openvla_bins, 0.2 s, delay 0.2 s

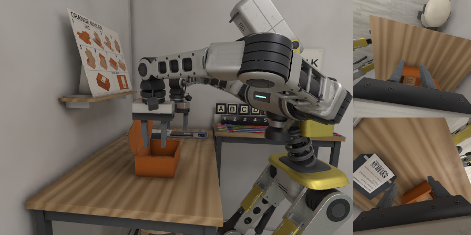R -1 46 1027, -1 98 18, 86 10 -49, 80. L -63 73 636, 1 96 27, -99 -3 14, 40. Base. Camera 349, 1 -98 -18

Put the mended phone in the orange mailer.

133 122 164 127 162 135 185 128 128 128 128 128 128 92 128 128 128
